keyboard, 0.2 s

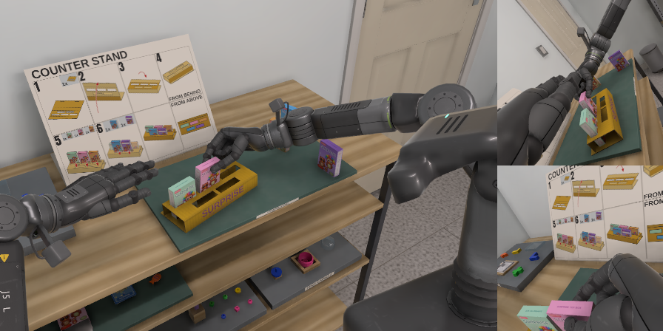R -84 593 785, -66 48 -58, -69 -7 72, 6, tips 16 32 124, 17 60 126, 6 45 63, -10 43 56, -22 41 51. L -222 549 565, 30 87 38, -54 48 -68, 30, tips 55 -104 75, 27 -143 97, 4 -153 102, -17 -142 101, -39 -120 88. Base. Camera 697, 0 60 80, 100 0 0

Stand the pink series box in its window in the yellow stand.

R> a3 f3 l3 x6 L> x1
